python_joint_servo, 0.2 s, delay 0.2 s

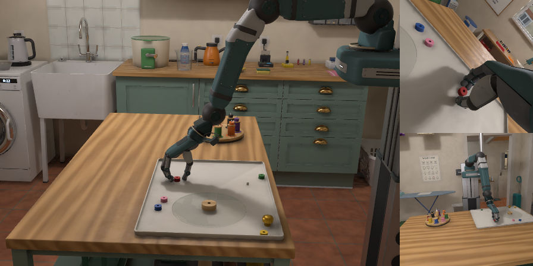R joints -14 81 81 -19 0, 637 161 879, 0 0 -100, 97 25 0, 26, tips 15 26 124, 24 67 125, 6 67 125. Torso joints 911. Base. Camera 399 1516 1469, 12 -94 -31, -99 -13 2
arm.servo_j([-0.246, 1.408, 1.422, -0.338, -0.002])
arm.gripper.move(0.026)
arm.move_thumb(0.015, 0.026, 0.124)
arm.move_index(0.024, 0.067, 0.125)
arm.move_middle(0.006, 0.067, 0.125)
torso.move(0.911)
base.move(0.000, 0.000, 0.000)

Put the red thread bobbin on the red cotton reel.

arm.gripper.move(0.016)
arm.move_thumb(0.015, 0.030, 0.124)
arm.move_index(0.024, 0.061, 0.125)
arm.move_middle(0.006, 0.061, 0.125)
